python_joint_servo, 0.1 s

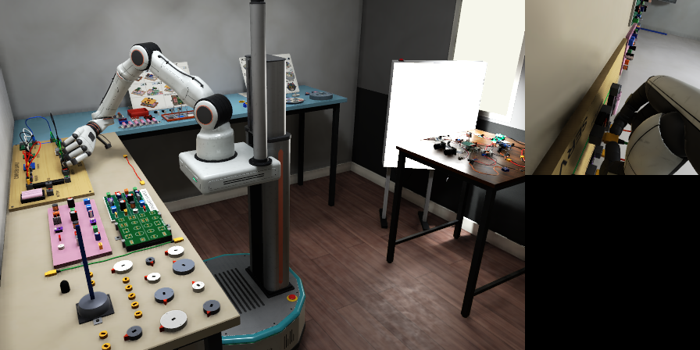R joints 54 51 88 -79 -100 -1, 618 -323 896, 90 11 -43, -10 99 4, 0, tips 23 52 153, 26 82 156, 9 64 89, -14 61 80, -31 59 72. Torso joints 529. Base. Camera 606 1499 1516, -41 -82 -39, -89 45 -2
arm.servo_j([0.945, 0.895, 1.538, -1.383, -1.737, -0.025])
arm.gripper.move(0.000)
arm.move_thumb(0.023, 0.052, 0.153)
arm.move_index(0.026, 0.082, 0.156)
arm.move_middle(0.009, 0.064, 0.089)
arm.move_ring(-0.014, 0.061, 0.080)
arm.move_little(-0.031, 0.059, 0.072)
torso.move(0.529)
base.move(0.000, 0.000, 0.000)

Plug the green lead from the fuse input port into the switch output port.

arm.servo_j([0.946, 0.900, 1.538, -1.381, -1.738, -0.029])
arm.move_thumb(0.027, 0.068, 0.146)
arm.move_index(0.029, 0.066, 0.147)
arm.move_middle(0.009, 0.064, 0.090)
arm.move_ring(-0.014, 0.061, 0.079)
arm.move_little(-0.030, 0.059, 0.072)
